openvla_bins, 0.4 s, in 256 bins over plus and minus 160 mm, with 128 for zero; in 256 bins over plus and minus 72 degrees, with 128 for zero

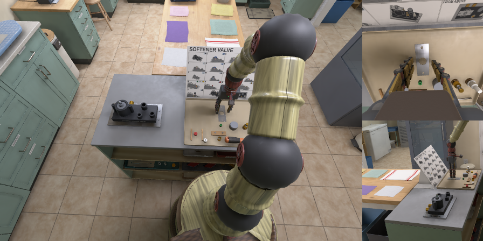R 240 -63 992, 0 52 85, 100 4 -2, 54. Camera 862, 0 -52 -86

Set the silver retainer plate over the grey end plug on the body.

128 132 135 128 128 128 105
